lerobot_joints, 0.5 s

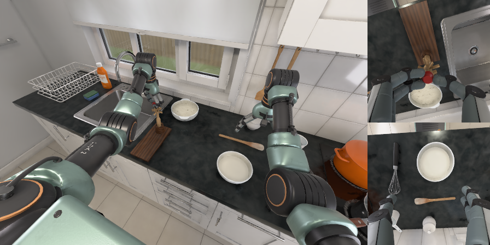R joints 61 -21 53 -11 -115 -76, 641 -49 245, 0 0 -100, 0 100 0, 126, tips 0 -75 146, 12 74 147, -12 74 147. L joints 59 23 52 12 -108 -124, 646 456 220, 5 3 -100, 31 95 4, 12, tips 0 15 129, 12 -15 131, -12 -13 131. Torso joints 856. Base. Head 26 44. Camera 131 37 712, 65 31 -69, 43 -90 0
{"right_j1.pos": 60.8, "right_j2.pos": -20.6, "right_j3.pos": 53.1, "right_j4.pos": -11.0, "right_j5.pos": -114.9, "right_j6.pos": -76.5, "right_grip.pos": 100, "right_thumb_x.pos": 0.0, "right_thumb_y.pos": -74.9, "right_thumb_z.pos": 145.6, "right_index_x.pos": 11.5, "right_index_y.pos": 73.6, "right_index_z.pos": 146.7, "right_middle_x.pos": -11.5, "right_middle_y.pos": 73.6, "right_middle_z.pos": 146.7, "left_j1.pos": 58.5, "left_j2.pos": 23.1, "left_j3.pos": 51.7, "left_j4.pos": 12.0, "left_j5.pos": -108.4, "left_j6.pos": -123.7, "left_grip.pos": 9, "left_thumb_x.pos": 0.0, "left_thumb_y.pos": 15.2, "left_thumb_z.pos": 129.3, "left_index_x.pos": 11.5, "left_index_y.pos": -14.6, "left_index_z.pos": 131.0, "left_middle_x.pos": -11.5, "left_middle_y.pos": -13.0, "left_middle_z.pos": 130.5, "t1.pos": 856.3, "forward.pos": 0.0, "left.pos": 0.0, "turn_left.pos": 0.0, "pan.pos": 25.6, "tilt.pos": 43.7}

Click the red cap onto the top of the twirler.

{"right_j1.pos": 60.7, "right_j2.pos": -20.6, "right_j3.pos": 53.1, "right_j4.pos": -11.0, "right_j5.pos": -115.0, "right_j6.pos": -76.5, "right_grip.pos": 100, "right_thumb_x.pos": 0.0, "right_thumb_y.pos": -74.9, "right_thumb_z.pos": 145.6, "right_index_x.pos": 11.5, "right_index_y.pos": 73.6, "right_index_z.pos": 146.8, "right_middle_x.pos": -11.5, "right_middle_y.pos": 73.6, "right_middle_z.pos": 146.8, "left_j1.pos": 66.0, "left_j2.pos": 21.0, "left_j3.pos": 37.4, "left_j4.pos": 8.1, "left_j5.pos": -104.3, "left_j6.pos": -125.7, "left_grip.pos": 0, "left_thumb_x.pos": 0.0, "left_thumb_y.pos": 10.5, "left_thumb_z.pos": 127.4, "left_index_x.pos": 11.5, "left_index_y.pos": -9.4, "left_index_z.pos": 128.6, "left_middle_x.pos": -11.5, "left_middle_y.pos": -9.4, "left_middle_z.pos": 128.8, "t1.pos": 856.3, "forward.pos": -0.1, "left.pos": 0.0, "turn_left.pos": 0.0, "pan.pos": 25.6, "tilt.pos": 43.7}
